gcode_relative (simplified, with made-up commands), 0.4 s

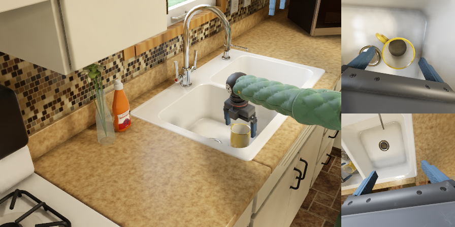R 739 32 1154, 0 0 -100, 0 -100 0, 110. L 652 500 814, -3 -20 -98, -98 18 -1, 110. Camera 185 1566 1582, 51 -68 -52, -81 -59 -2

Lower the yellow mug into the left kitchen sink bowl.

T2 G91 G1 X0.4 Y0.0 Z86.7
